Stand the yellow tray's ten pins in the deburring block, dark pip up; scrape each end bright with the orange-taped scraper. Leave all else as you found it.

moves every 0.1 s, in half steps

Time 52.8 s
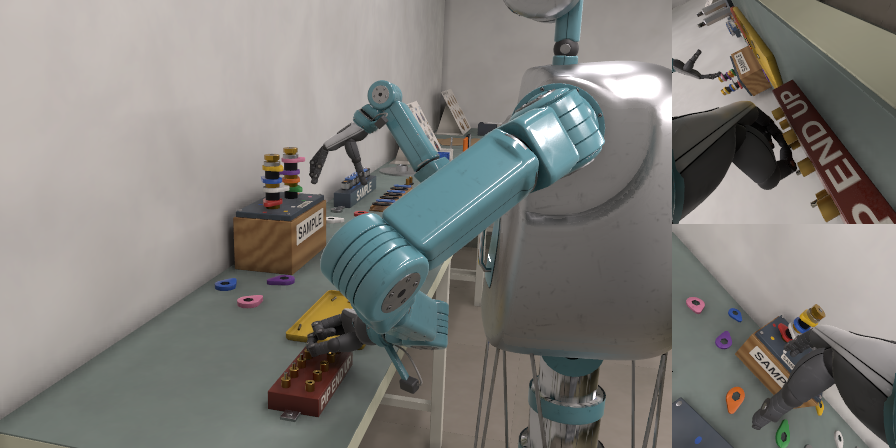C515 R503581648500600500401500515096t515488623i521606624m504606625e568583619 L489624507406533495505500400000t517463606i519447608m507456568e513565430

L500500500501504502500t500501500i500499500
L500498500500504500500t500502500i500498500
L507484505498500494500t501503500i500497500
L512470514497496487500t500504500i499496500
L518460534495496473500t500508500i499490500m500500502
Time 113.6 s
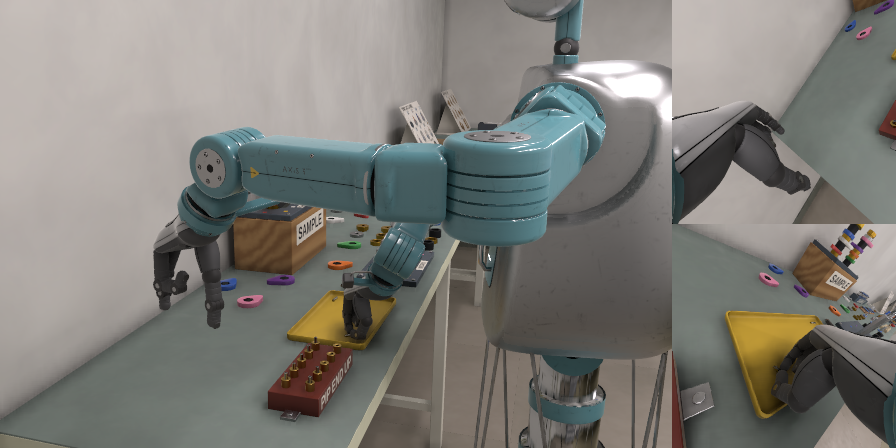C515 R510636544486599495468500595000t517537606i519553608m506544574e550579588 L457585449500600500580500440052t515499625i515408625m506456574e538536399

hold
Rt501503499i501497499m500500497
Rm500500497
Rm500500497
Ri500497499m500500497
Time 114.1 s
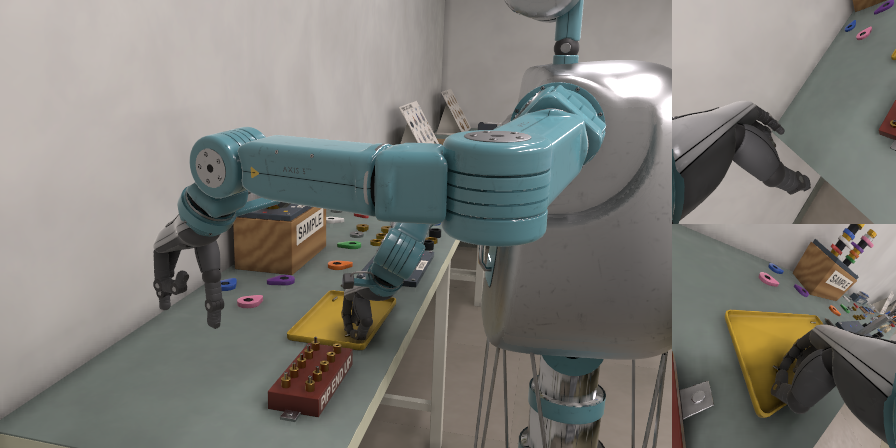C515 R510637544487599495468500595000t518537605i520553607m507544569e550579588 L457585449500600500580500440052t515499625i515408625m506456574e538536399

Rm500500497
R500500500m500500497
R500494500t500502499i500498499
R500486500
R498478501t500501500
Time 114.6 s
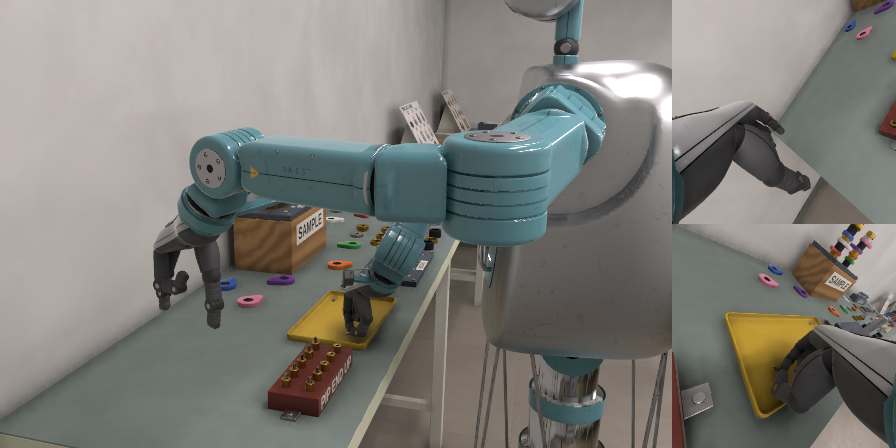C515 R510635544487599495468500595000t518537606i519553608m507544566e550579589 L457585449500600500580500440052t515499625i515408625m506456574e538536399

R500474500m500500501
R500482500
Rt500502499m500500502
hold
hold
